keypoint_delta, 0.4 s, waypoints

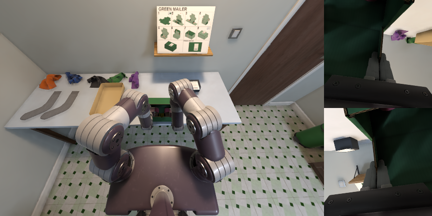R 102 695 477, 2 35 94, -100 -1 2, 6. L -103 692 482, -5 36 93, -100 -1 -5, 6. Base. Head 0 57. Camera 1645, 0 84 54, 100 0 0

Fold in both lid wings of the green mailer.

R505569476483434516496435514 L495567472520436517507436514 B500500500 E501500
